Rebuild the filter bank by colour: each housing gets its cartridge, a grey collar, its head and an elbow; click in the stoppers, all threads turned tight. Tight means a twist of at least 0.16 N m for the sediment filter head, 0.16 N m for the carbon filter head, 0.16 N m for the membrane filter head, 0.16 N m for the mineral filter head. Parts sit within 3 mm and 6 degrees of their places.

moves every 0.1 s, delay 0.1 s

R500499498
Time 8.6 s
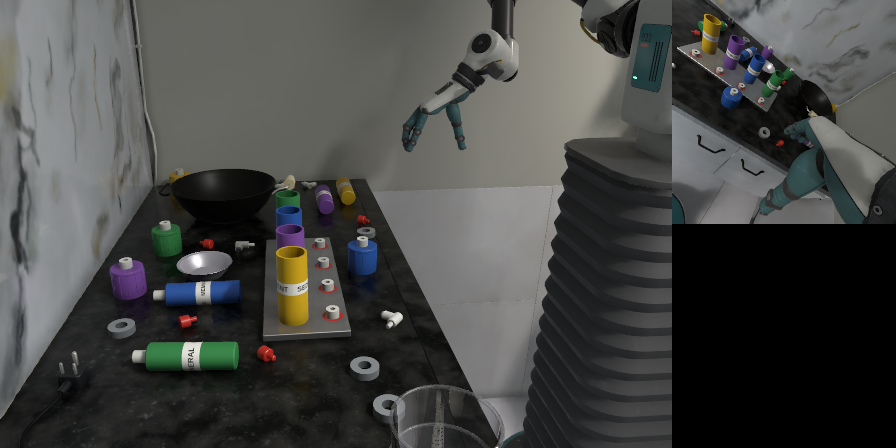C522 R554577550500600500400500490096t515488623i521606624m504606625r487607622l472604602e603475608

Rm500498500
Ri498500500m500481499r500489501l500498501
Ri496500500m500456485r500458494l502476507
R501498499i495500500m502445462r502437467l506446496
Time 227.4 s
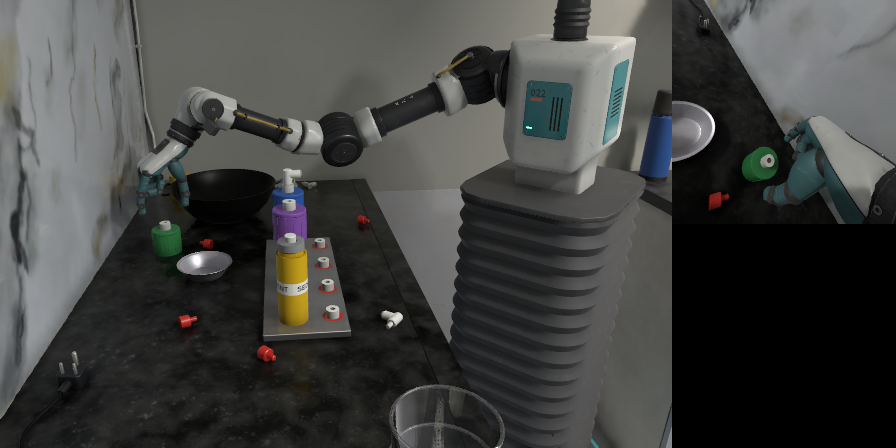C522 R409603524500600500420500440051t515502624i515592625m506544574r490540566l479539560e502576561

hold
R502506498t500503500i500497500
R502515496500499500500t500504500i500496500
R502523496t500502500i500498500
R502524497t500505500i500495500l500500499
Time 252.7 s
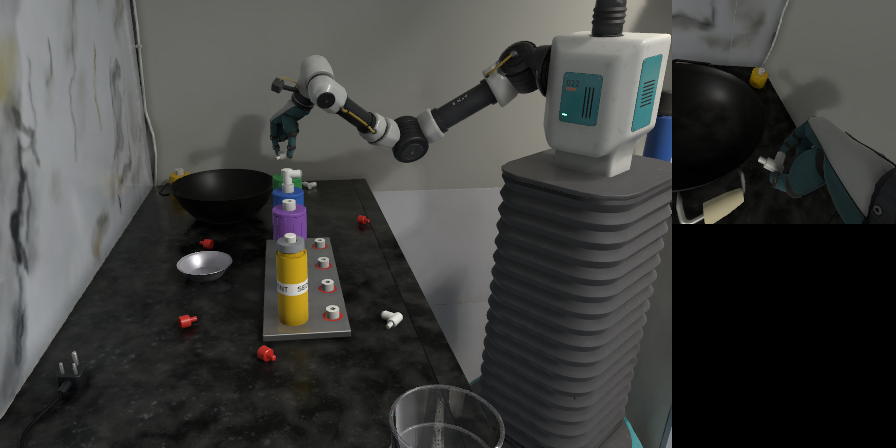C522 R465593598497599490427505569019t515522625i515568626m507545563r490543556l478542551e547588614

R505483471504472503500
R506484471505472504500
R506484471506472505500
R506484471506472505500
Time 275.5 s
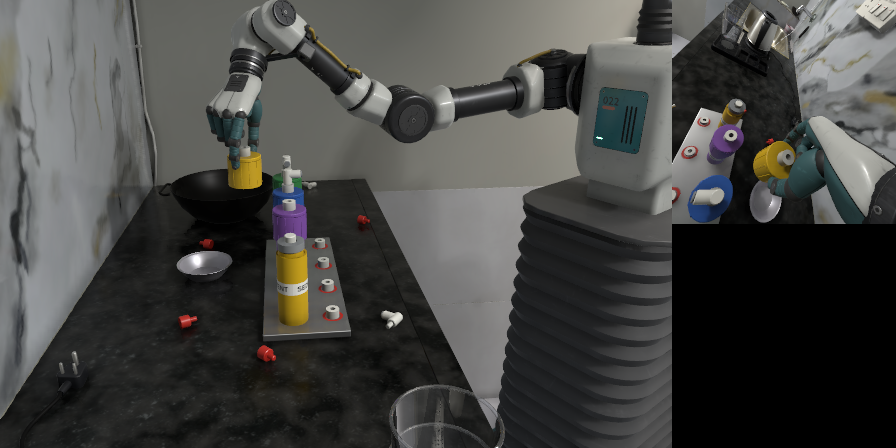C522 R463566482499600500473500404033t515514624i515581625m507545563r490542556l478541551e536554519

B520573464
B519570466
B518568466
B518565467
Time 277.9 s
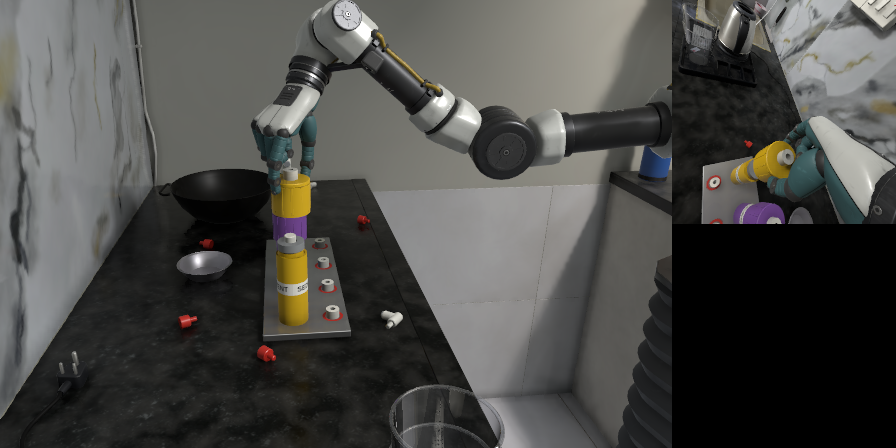C522 R485566450499600500445500416033t516515624i515582626m507545563r490543556l478542551e565554464

R501505498
R500511497
R501516497
R501514499
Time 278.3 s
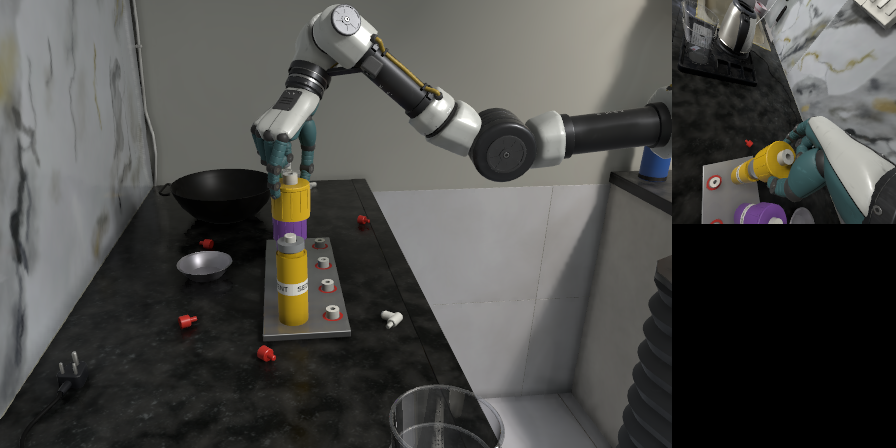C522 R485568450499600500445500416033t516515624i515582626m507545563r490543556l478542551e566556464

R502508500
hold
R502498499500500500500t499515498
hold
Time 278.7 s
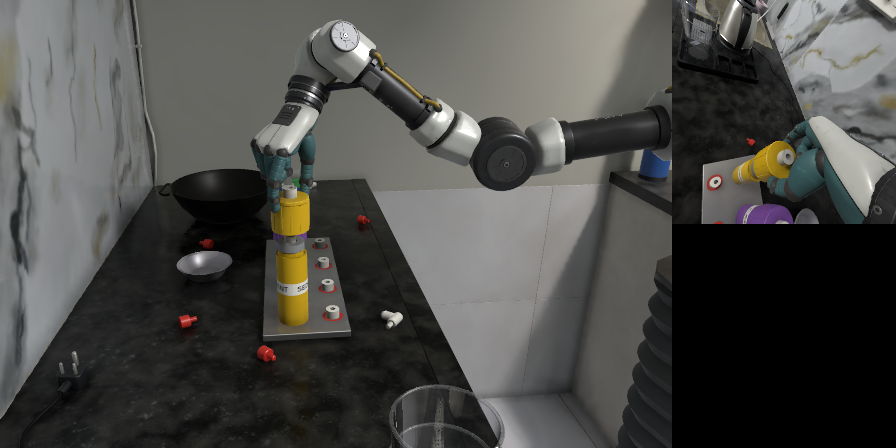C522 R484573450499600500445500416033t516515624i515582626m507545563r490543556l478542551e566559465

hold
hold
R501502500500499499500
R501508500
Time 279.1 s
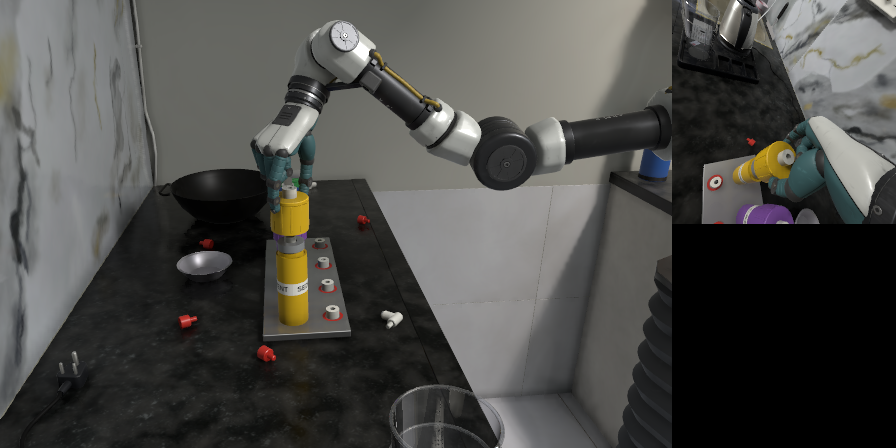C522 R484573450500600500445500416033t514515624i515582626m507545563r490543556l478542551e566559465

R503513501498500501500t502514498i501484498
R504514503496500503500
R505515504495500503500
R505513504495500503500
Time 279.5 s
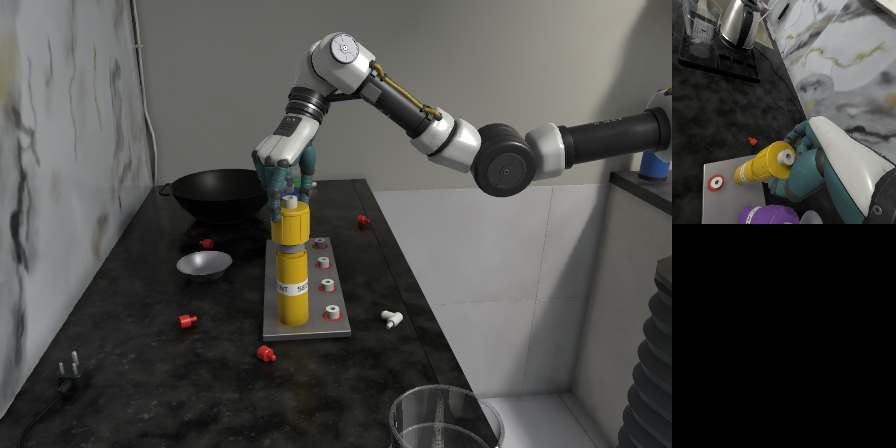C522 R485578450499600498446497416033t514515624i515582625m507545563r490543556l478542551e567563467

R504510502
R502506500
R501503498
R500501497
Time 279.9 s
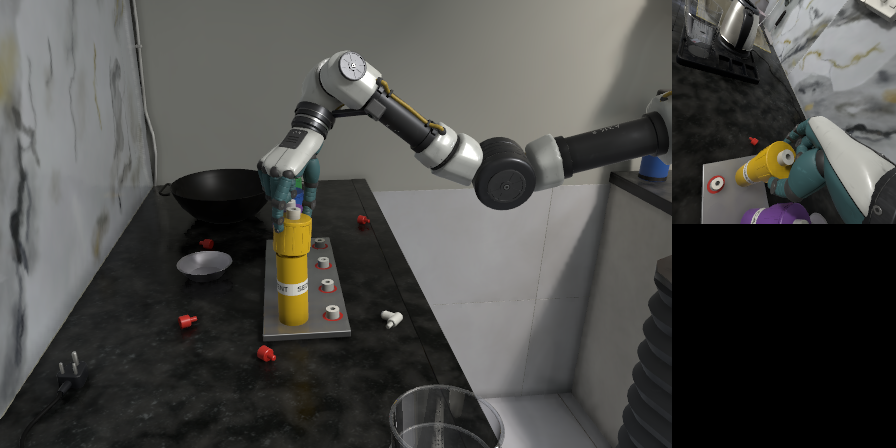C522 R485582451496600493446492416033t515515624i515582625m507545563r490543556l478542551e570569470

R500499497501500500500
R500499496502500499500
R499501496504500497500
R499501496506500496500
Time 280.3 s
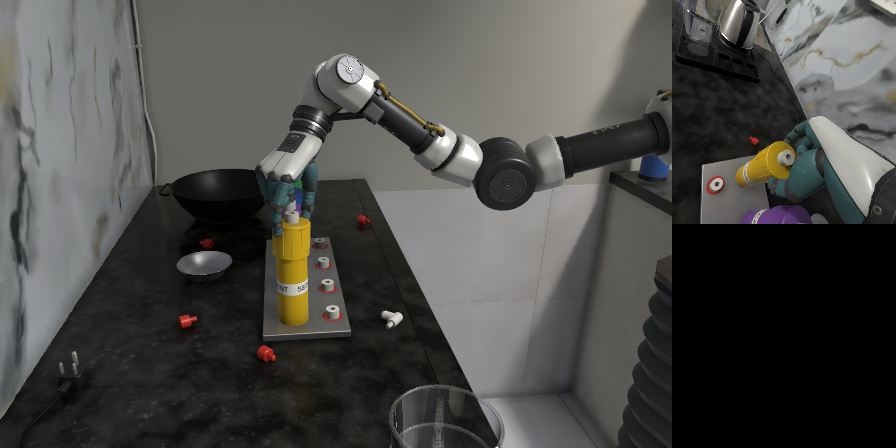C522 R485584451497600494446494416033t515515624i515582625m507545563r490543556l478542551e569568469

R501501496505500497500
R502501499503502499500
R502501500501513500500
R502501500501526500500
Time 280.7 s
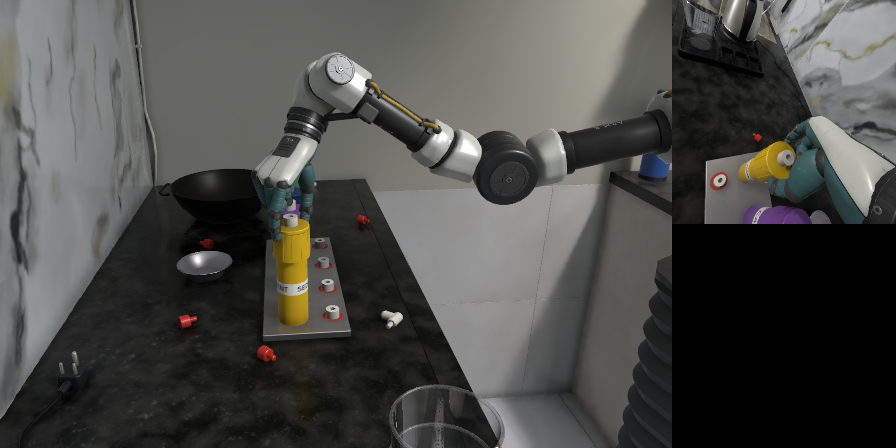C522 R484585450501600500445501416034t514514624i515581625m507545563r490543556l478542551e568565465

R502501500500536500500
R502501500500538500500
R502501500500526500500
R502500500501512500500
